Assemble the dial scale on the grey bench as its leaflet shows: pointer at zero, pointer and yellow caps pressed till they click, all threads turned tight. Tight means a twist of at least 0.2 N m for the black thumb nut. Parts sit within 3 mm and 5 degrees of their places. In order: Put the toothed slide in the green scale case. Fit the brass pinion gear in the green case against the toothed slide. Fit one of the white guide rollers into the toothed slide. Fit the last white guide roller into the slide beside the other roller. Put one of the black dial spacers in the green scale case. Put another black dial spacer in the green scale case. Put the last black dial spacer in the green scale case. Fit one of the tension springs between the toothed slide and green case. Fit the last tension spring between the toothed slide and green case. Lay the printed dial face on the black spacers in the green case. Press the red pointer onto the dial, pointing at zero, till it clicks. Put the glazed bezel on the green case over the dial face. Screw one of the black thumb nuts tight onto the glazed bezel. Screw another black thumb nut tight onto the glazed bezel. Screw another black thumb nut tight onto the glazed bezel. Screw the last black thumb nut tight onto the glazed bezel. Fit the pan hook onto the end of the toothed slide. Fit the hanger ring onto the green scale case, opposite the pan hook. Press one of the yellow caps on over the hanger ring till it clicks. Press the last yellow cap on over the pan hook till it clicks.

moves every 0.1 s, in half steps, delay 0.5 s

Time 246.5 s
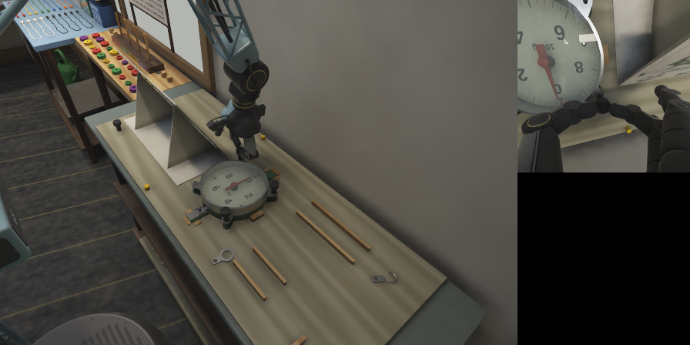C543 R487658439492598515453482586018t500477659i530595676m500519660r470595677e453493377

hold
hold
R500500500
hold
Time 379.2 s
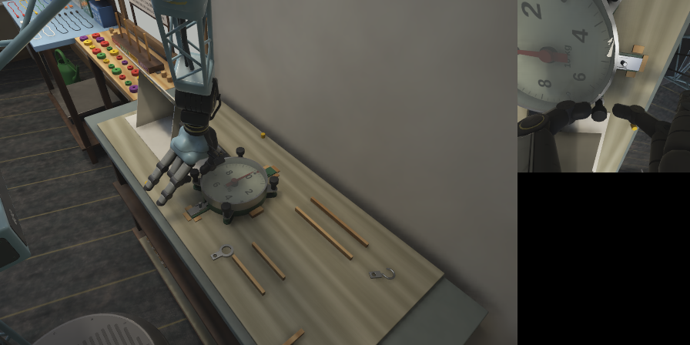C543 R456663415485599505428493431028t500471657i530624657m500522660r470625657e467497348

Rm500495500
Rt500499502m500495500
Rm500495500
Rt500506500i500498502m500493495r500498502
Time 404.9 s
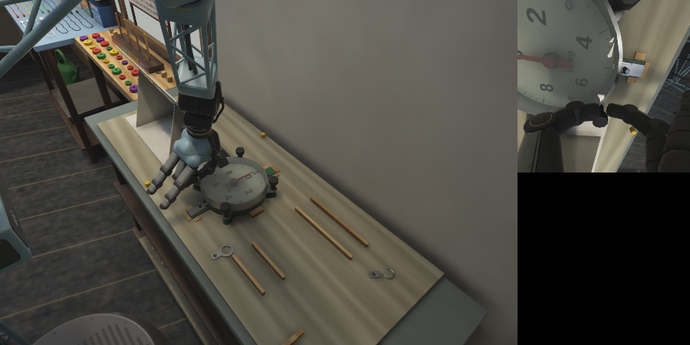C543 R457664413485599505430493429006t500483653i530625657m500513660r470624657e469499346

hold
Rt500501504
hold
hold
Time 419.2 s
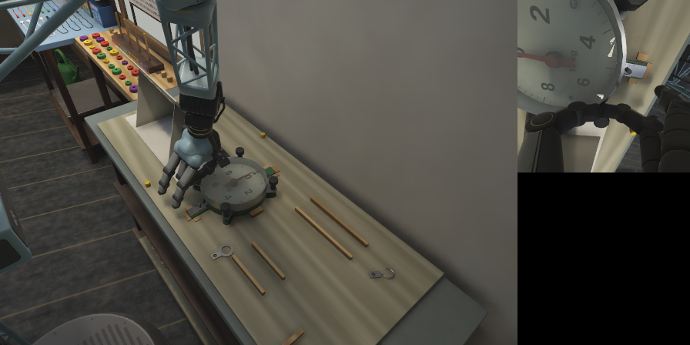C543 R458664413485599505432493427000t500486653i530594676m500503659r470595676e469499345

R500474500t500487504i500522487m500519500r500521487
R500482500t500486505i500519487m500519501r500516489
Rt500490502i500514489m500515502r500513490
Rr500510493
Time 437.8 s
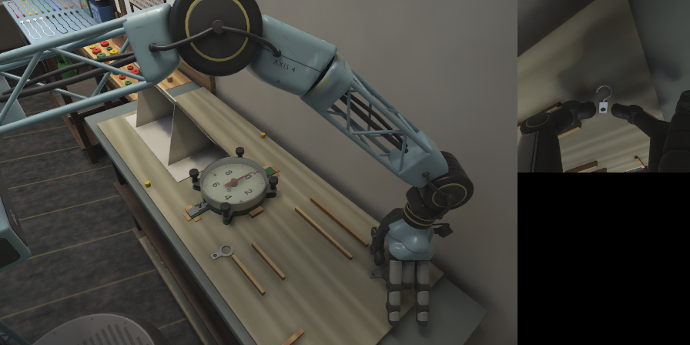C543 R573672349486599492511494401023t500476658i530625657m500522660r470622660e485542363

Rt500505500
Rt500504500m500495500
Rt500504500m500495500
Rm500495500
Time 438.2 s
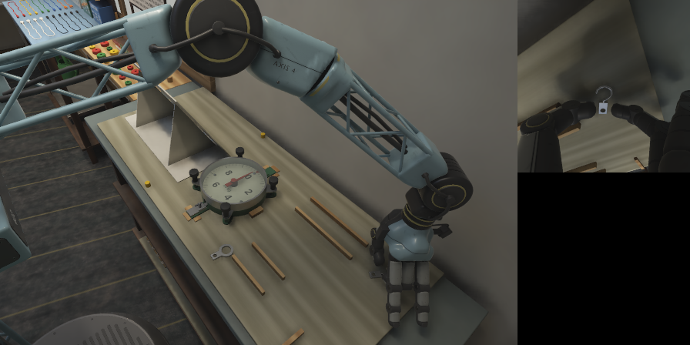C543 R573674348486599491513493401022t500476658i530625657m500522660r470622660e485543363

Rt500504500m500495500
Rt500504499m500495500
Rt500502498i500499501m500495497r500503497
Rt500505496i500496504m500491494r500499500
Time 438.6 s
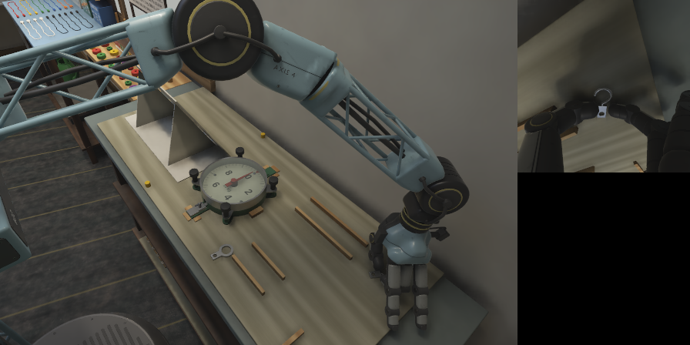C543 R573675348487599491513493401012t500481658i530625657m500516660r470621661e485544363

Rt500507495i500491507m500486491r500495504
Ri500491507m500487492r500494505
Rt500509495i500492506m500485492r500495504
Ri500492506r500496503
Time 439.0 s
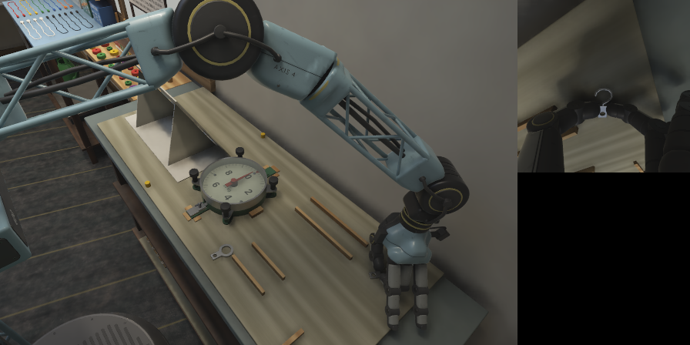C543 R573675348487599491513493401008t500482659i530624657m500514661r470620661e485544363

Ri500492505
R499498502500498500500i500492505r500497502
R491484505500492500500i500492505
R478468511500482500500i500492505
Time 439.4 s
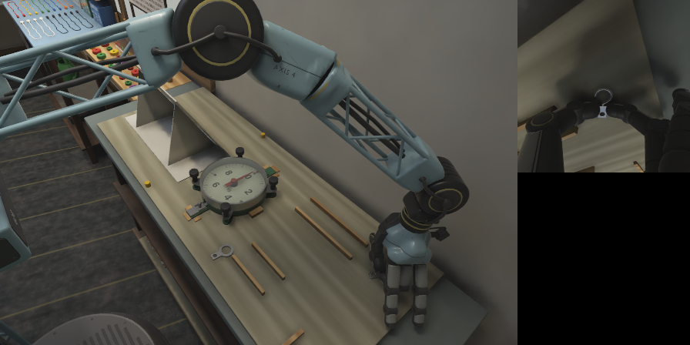C543 R573675348487599491513493401008t500482658i530615665m500513660r470612667e485544363

R455452520500460500500
R432446533500438500500r500498501
R415444543500424500500
R408442544497418501500
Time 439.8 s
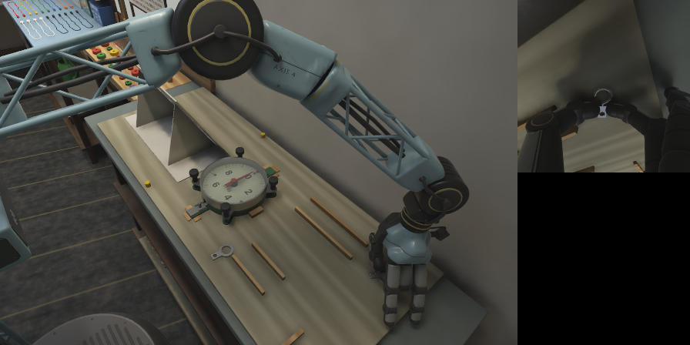C543 R572674348487599491516493401008t500482659i530606671m500513661r470609670e485542363

R406440543497416501500i500499500r500497502
R405438545499414502500
R404438545499412502500
R404438544499412502500i500497501r500499500e425398482
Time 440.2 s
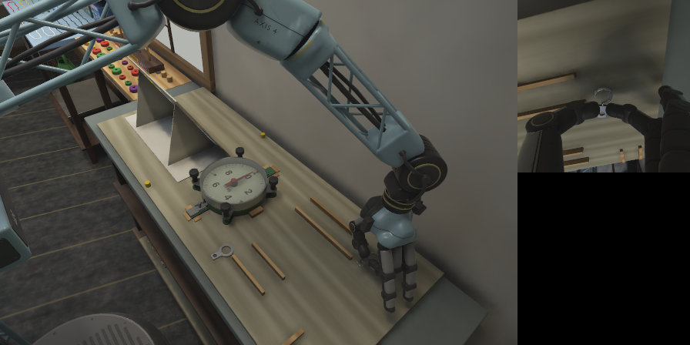C543 R560664354492599487553493415008t500482659i530600675m500513661r470607671e476522369

R404438545497414501500e424404475
R404438543497414501500e422410470
R402438544499414502500i500498501r500497501e424416464
R404440543498414504500r500495502
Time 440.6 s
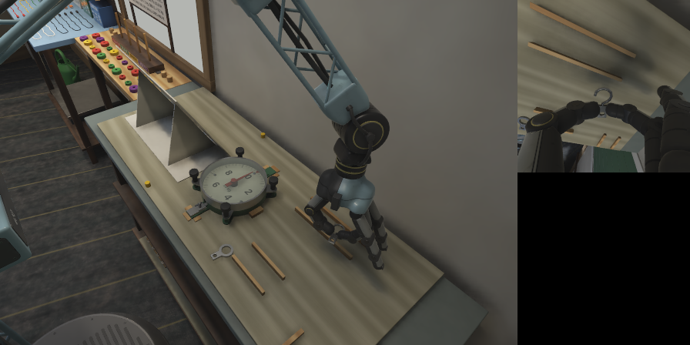C543 R540651363502599484593492463008t500482659i530599675m500513661r470604673e460498371

R405440541499414502500
R405440541499414502500r500495502
R404438543499414502500r500495502
R407438542499414502500
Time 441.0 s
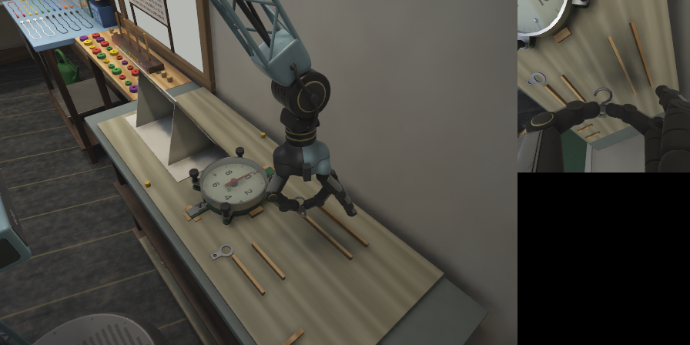C543 R522640371511598487598492519008t500482659i530596676m500513661r470603672e447483367

R407440542498414504500
R408440540498416504500
R412444539501420503500
R417448539501422503500
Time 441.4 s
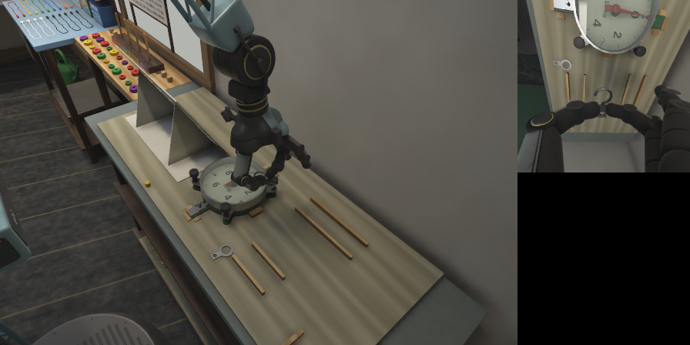C543 R500626382518598496561492579008t500482659i530595676m500513661r470596675e427464354

R419468540500422504500
R416498541500420504500
R430546534501432503500
R453590524501456503500
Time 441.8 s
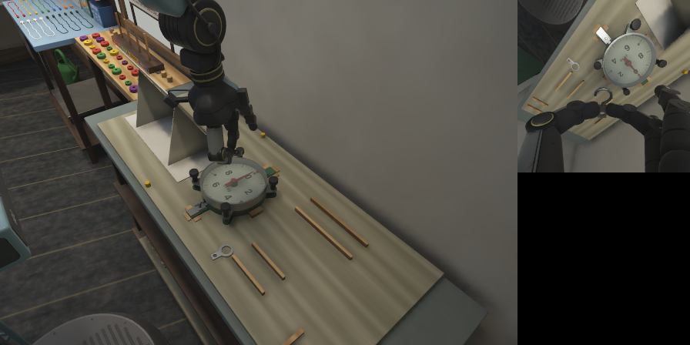C543 R480613390517598506504494600008t500482659i530595676m500513661r470594676e412455342

R474614515501476503500
R487612510501486503500
R490604504502492501500e582552562
R493598501500494500500e569554568
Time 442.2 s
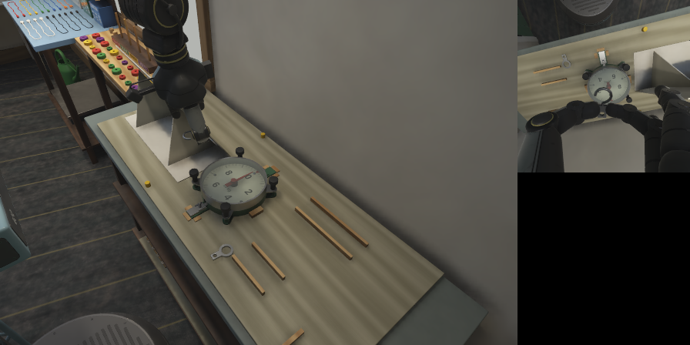C543 R463613398511599513450494586008t500482659i530595676m500513661r470594676e408453337

R494594504500494500500e556556579
R494580504500496500500
R495562502501498498500
R500546500501498498500
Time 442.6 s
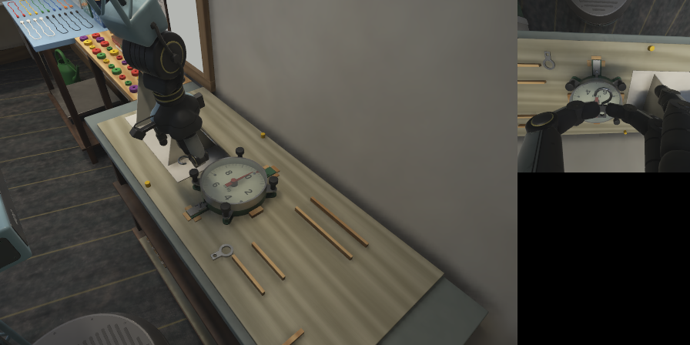C543 R459635400508599514438493579008t500482659i530595676m500513661r470594676e427462349

R500534500
R500526500
R500522500
R500516500
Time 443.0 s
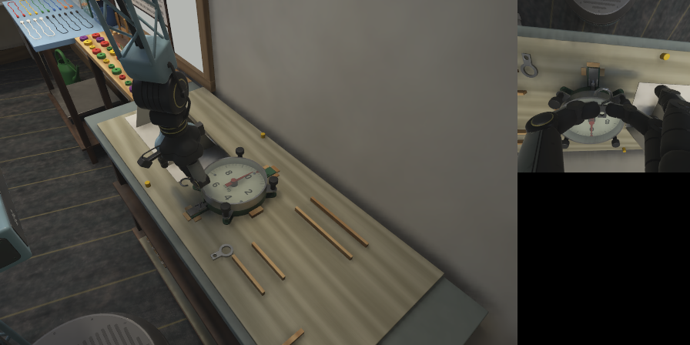C543 R457653401507599515435493576008t500482659i530595676m500513661r470594676e436473365

hold
hold
hold
hold
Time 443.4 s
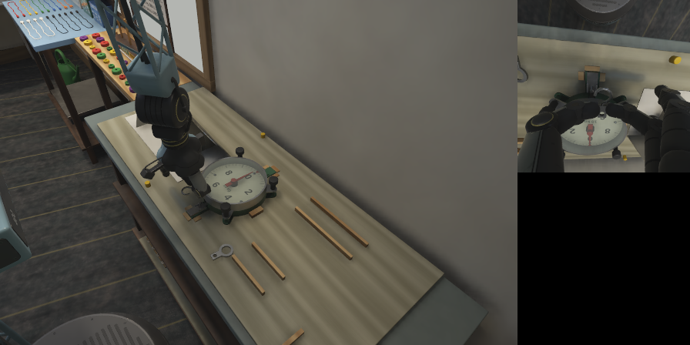C543 R457659401507599515435493576008t500482659i530595676m500513661r470594676e437477372

hold
hold
R497530471498500499500
R496554446498502499500
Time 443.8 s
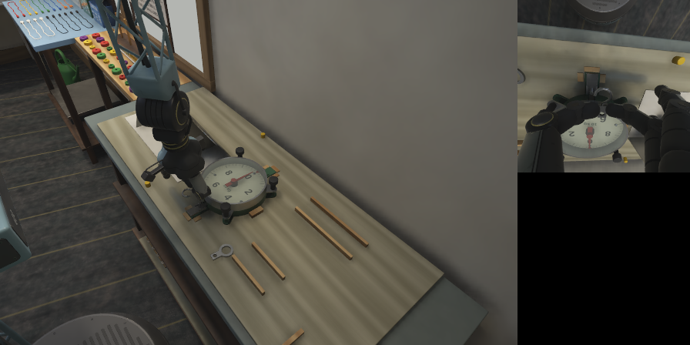C543 R457660401507599515435493576008t500482659i530595676m500513661r470594676e437478374

R498546458
R501518483
R499502497
R501502503
hold
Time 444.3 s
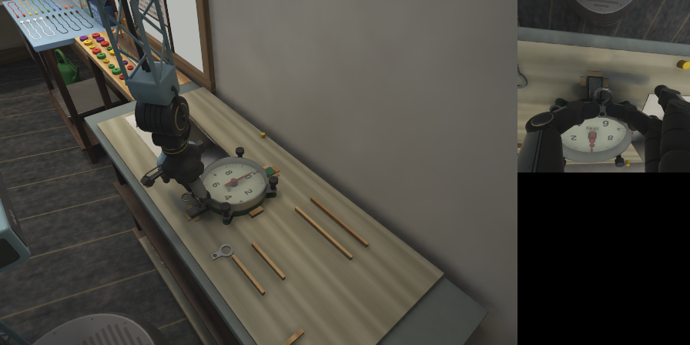C543 R457666396507599514435494576008t500482659i530595676m500513661r470594676e439482379

R502504501
R502502501
R503504503
R502504501
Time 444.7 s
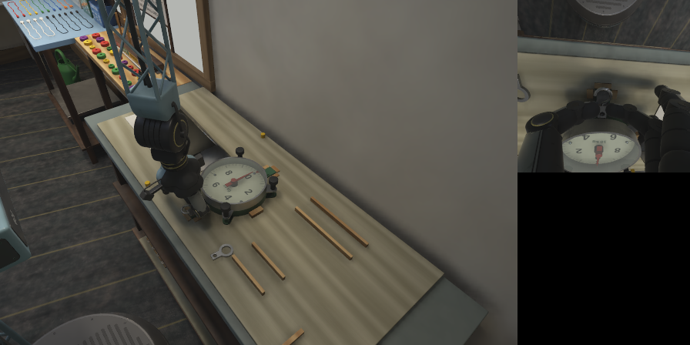C543 R457668394508599514435494576008t500482659i530595676m500513661r470594676e440484381

R499506497
R499508497
R498510499
R500510500
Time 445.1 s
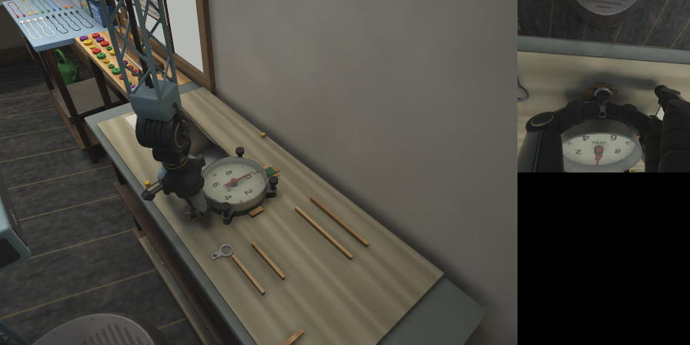C543 R457669394508599514436494576008t500482659i530595676m500513661r470594676e441485382

R500510500
hold
hold
Rm500485490
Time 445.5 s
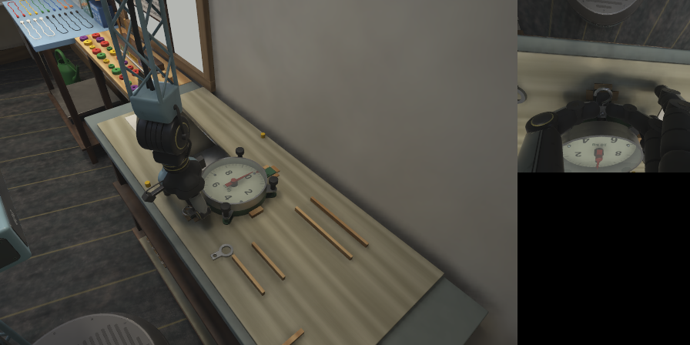C543 R457670394508599514436494576008t500482659i530595676m500513661r470594676e441487383

hold
hold
Rt500504498m500492496
Rt500501500m500500501
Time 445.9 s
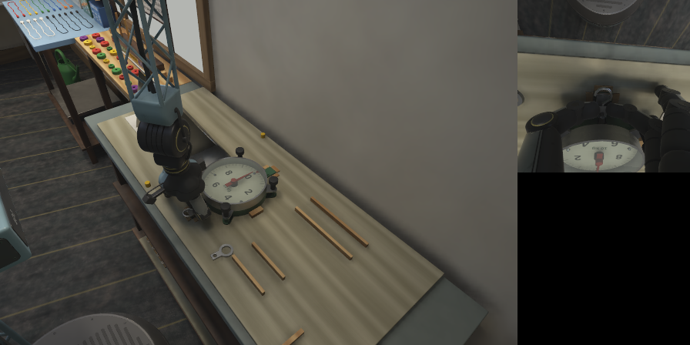C543 R457672394508599514436494576008t500482658i530595676m500513661r470594676e442488385

Rt500499500m500501500
hold
Rt500498500m500502500
Rt500497500i500510495m500504500r500510495
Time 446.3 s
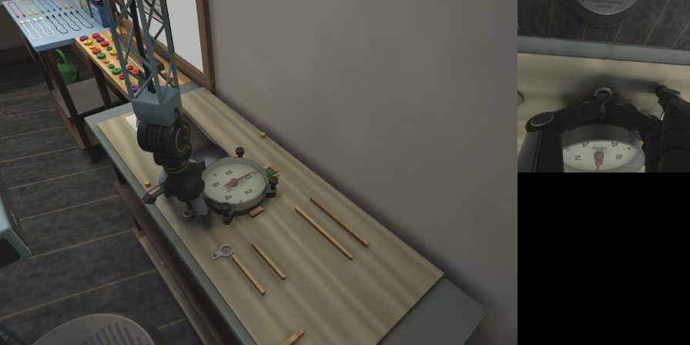C543 R457672394508599514436494576008t500482659i530595676m500513661r470594676e442488385

Rt500498499i500517491m500504499r500517491
Rt500500499i500520488r500517491
Ri500516489m500501499r500516490
Ri500513490r500514490
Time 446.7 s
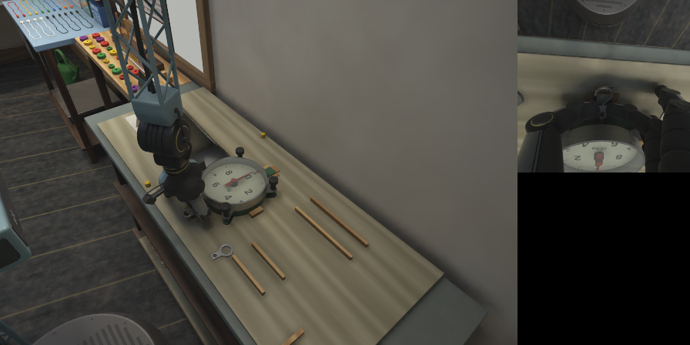C543 R457672394508599514436494576009t500481659i530595676m500514661r470594676e442488385

Ri500510492r500511491
Rr500507494
Rr500504496
hold
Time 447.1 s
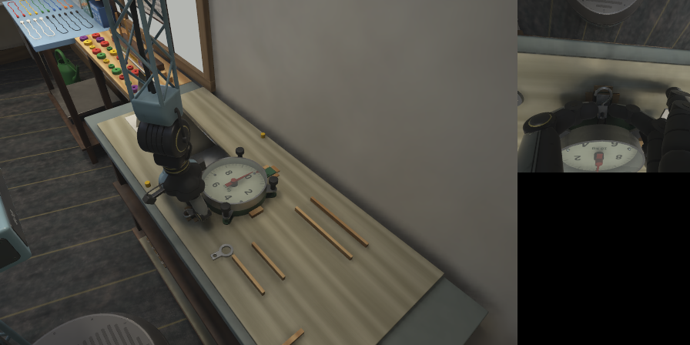C543 R457672394508599514436494576014t500480658i530614665m500518660r470612667e442488385

Ri500501499
R500494500t500503500m500497500
R500484500501500498500t500505500m500495500
R499480502504502495500
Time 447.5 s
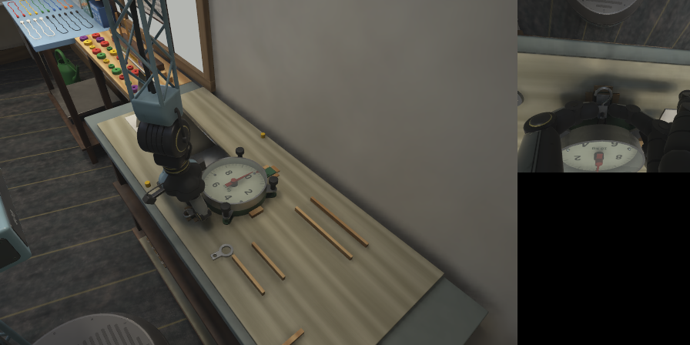C543 R457672394508599514436494576014t500480658i530624658m500518660r470623658e442488385

R499486502508502492500t500504500m500495500e473494523
R500494500508502492500t500503500m500495500e474502532
R501496503508502492500t500503500m500495500
Rt500504500m500495500
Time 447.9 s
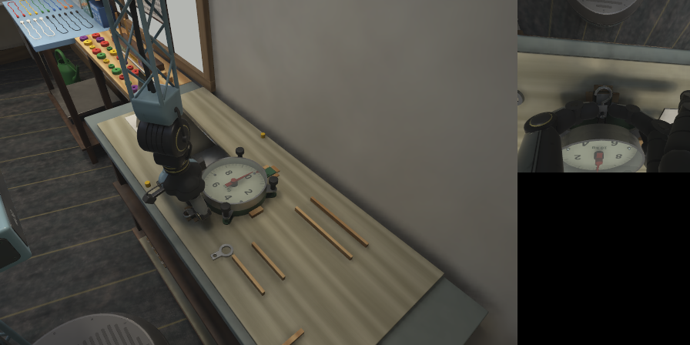C543 R457670394508599514436494576010t500482658i530624657m500516660r470624657e441487384

R500500500503502497500t500504500
Rt500504500
R500500500500500500500t500501499i500498501m500497498r500499502
Rt500501499i500494505m500495498r500496504
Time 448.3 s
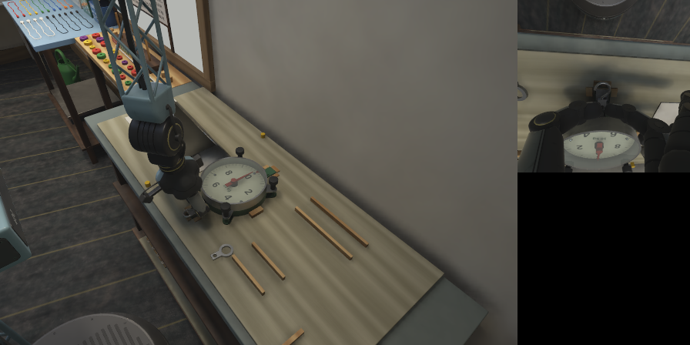C543 R457668395513597519436493577001t500486658i530625657m500511660r470624657e437486387

Ri500493506r500494505
Ri500494505r500493506
R500504500t500502499i500493505m500496498r500493506
R501514498i500493505r500492506
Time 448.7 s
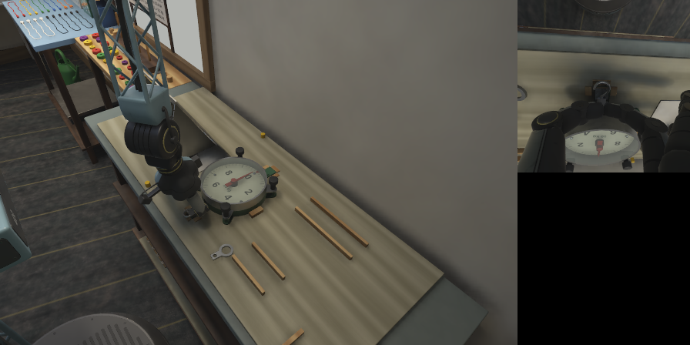C543 R457668395514597521437493577000t500489658i530624657m500508661r470625657e435486390

R501518498r500496503
R502518501r500499500
R500512500t500501499i500498501m500497498r500499500
Rr500498501
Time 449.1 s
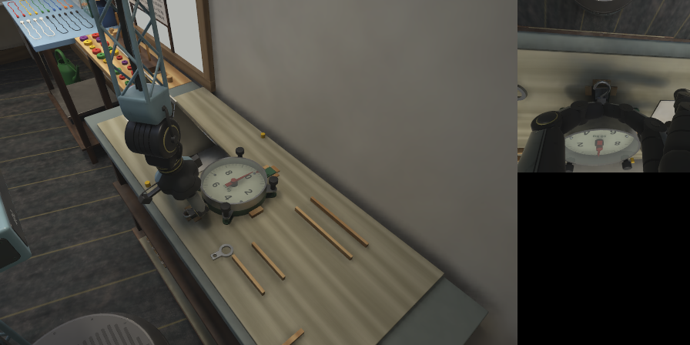C543 R458668395514597521437493577000t500488658i530617663m500507661r470619662e435486390

R500496500t500500499i500501500m500499498r500499501
R500484500t500494500i500507495m500506500r500505496
R500476500t500488501i500512491m500514500r500511492
R498476499t500487502i500512490m500515500r500512491
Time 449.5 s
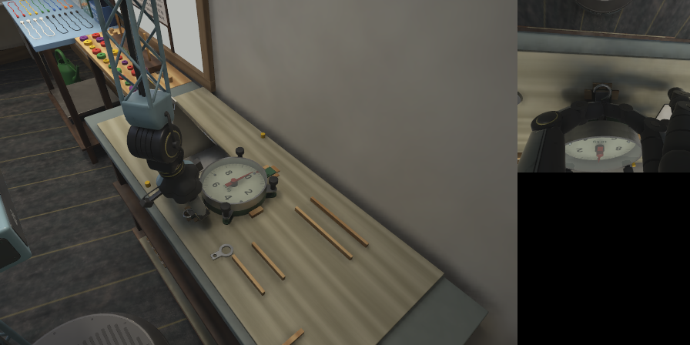C543 R458671395514597521437493577000t500488658i530611667m500507661r470613666e437489392

R500484500t500491500
hold
Rt500499499m500501500
hold
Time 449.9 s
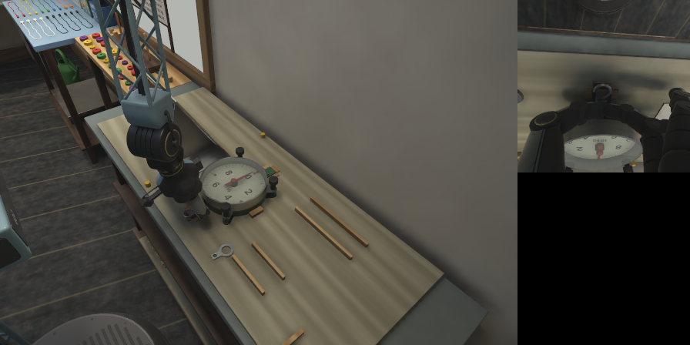C543 R458669395514597520437493577005t500483658i530616664m500512660r470617664e436487390

hold
hold
hold
hold
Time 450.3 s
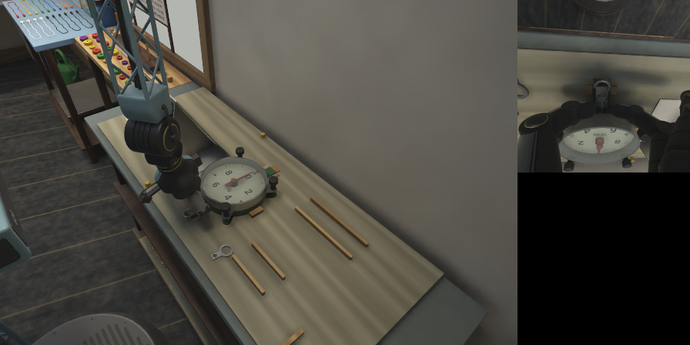C543 R458667395514597521437493577024t500475658i530625657m500522660r470623658e435485389

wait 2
R503490499495504502500t500498500m500502500
R505482498491508507500
R508476497486510512500
R510480491484512513500
R514480493484514513500
R516474487486522514500
R526462478488538514500e529480408
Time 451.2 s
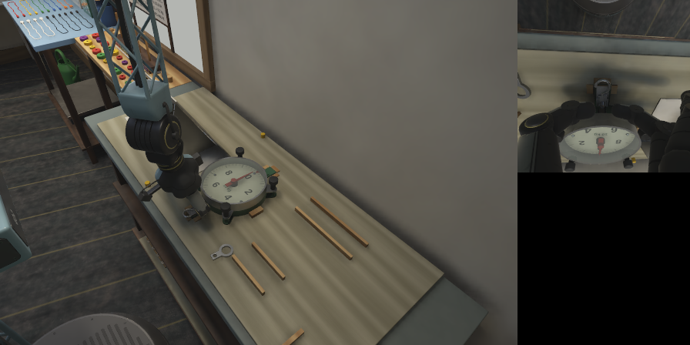C543 R458665395513598517439494579026t500474658i530625657m500524660r470623658e435483386

R535460467490554513500e520480422
R540474460496570509500
R549488455500580504500
R551498450502584501500
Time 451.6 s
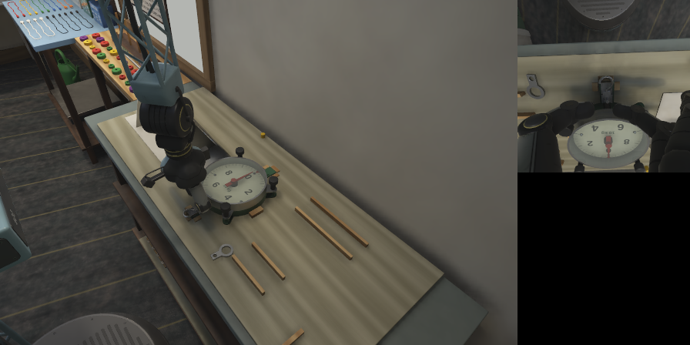C543 R460662393506600506446498584027t500473658i530625657m500524660r470623658e438479375

R551502450500584500500
R549510451500582500500
R550522452500580500500
R550542453500576500500
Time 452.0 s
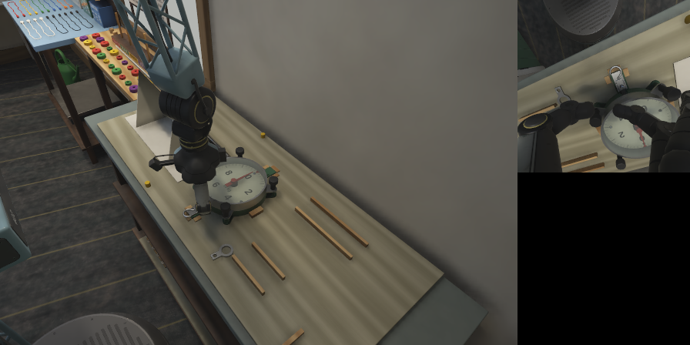C543 R469655385500600500494500600027t500473658i530625657m500524660r470623658e443476358

R541556459500568500500
R529558471498548499500
R516550483499526497500
R508536492501512498500
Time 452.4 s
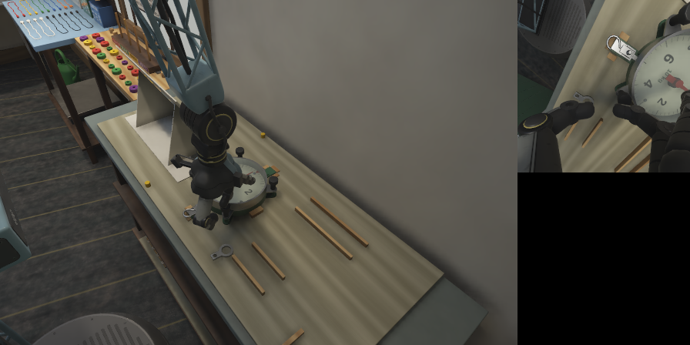C543 R478656376500600500546500589027t500473658i530625657m500524660r470623658e446477356

R502524496
hold
hold
hold
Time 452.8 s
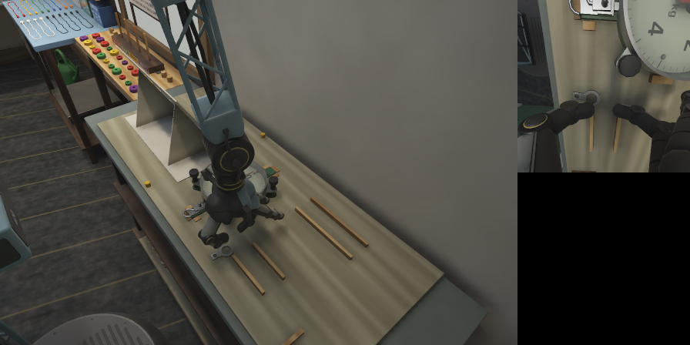C543 R486667368499600500579501561027t500473658i530625657m500524660r470623658e455486356

R500500500
hold
hold
hold
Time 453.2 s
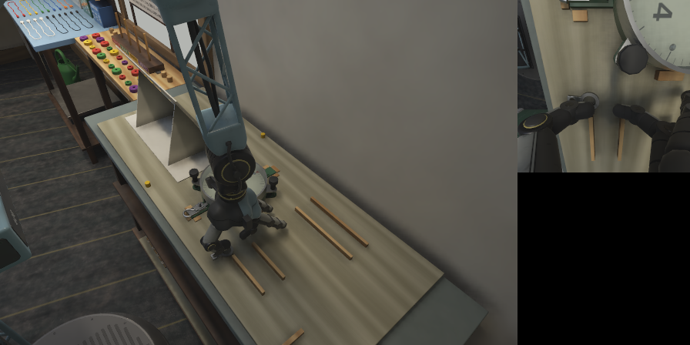C543 R486671367500600500581500558027t500473658i530625657m500524660r470623658e459490357

R499508497
R499516497
R499520497
R499516497
R496508490
R493502480
